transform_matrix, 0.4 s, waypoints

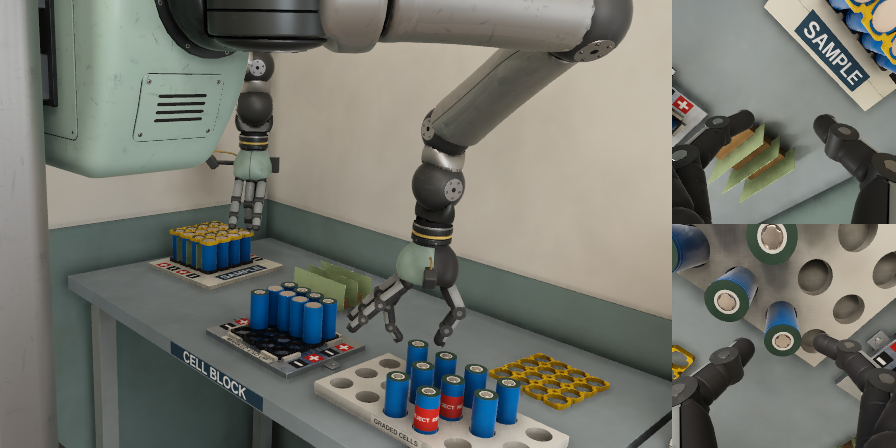R 471 -162 91, -2 3 -100, -64 76 4, 46, tips 0 -33 145, 23 102 129, 0 31 147, -23 102 129. L 580 346 153, 0 0 -100, 77 64 0, 46, tips 0 33 144, 23 -103 129, 0 -31 146, -23 -102 129. Base. Camera -371 -715 511, 73 64 -25, 67 -74 5
right matrix: -0.765 -0.644 -0.025 0.471 -0.645 0.764 0.030 -0.162 0.000 0.039 -0.999 0.091; gripper: 0.046; thumb: 0.000 -0.033 0.145; index: 0.023 0.102 0.129; middle: 0.000 0.031 0.147; ring: -0.023 0.102 0.129
left matrix: -0.644 0.765 0.001 0.580 0.765 0.644 -0.002 0.346 -0.002 -0.001 -1.000 0.153; gripper: 0.046; thumb: 0.000 0.033 0.144; index: 0.023 -0.103 0.129; middle: 0.000 -0.031 0.146; ring: -0.023 -0.102 0.129
base: 0.000 0.000 0.000

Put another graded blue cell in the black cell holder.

right matrix: -0.765 -0.644 -0.025 0.471 -0.645 0.764 0.030 -0.162 0.000 0.039 -0.999 0.080; gripper: 0.031; thumb: 0.000 -0.025 0.145; index: 0.023 0.103 0.130; middle: 0.000 0.023 0.147
left matrix: -0.644 0.765 0.001 0.580 0.765 0.644 -0.001 0.346 -0.001 0.000 -1.000 0.153; gripper: 0.047
